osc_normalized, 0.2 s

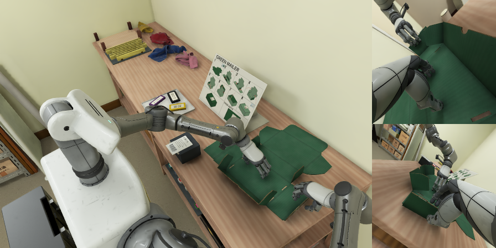R 626 -232 65, 1 28 -96, 4 96 28, 33, tips 15 27 134, 25 76 135, 6 76 135, -11 76 131. L 643 16 17, 18 -1 -98, -2 100 -2, 80, tips 11 -3 133, 25 -103 134, 7 -96 135, -11 -97 131. Base. Camera 47 -455 1016, 37 64 -68, 79 -60 -13

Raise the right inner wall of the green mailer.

[-0.005, 0.010, -0.077, -0.152, 0.003, 0.001, 0.59, 0.004, 0.013, 0.003, 0.000, -0.021, 0.000, 0.000, -0.025, 0.001, 0.000, -0.014, 0.000, 0.000, 0.002, 0.000, 0.000, 0.000, 0.000, -0.25, 0.000, 0.000, 0.000, 0.000, 0.000, 0.000, 0.000, 0.000, 0.000, 0.000, 0.000, 0.000, 0.000, 0.000, 0.000]
